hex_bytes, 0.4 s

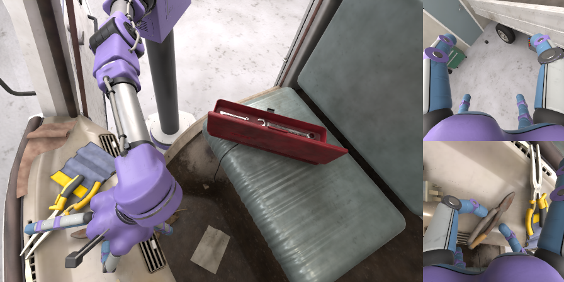R -193 617 103, -47 88 -8, -11 3 99, 42, tips 0 -31 163, 146 0 158, 0 30 163, -146 0 157. L 479 326 1582, 83 54 14, 26 -15 -95, 195, tips 0 110 179, 110 0 179, 0 -110 179, -110 0 179. Camera 817, 7 86 50, 100 -8 0

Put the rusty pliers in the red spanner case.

7D57FB83A800800800C8F8008008008008008008008008008008008008007FF7FF800800800000800800800800800800800800800800800800
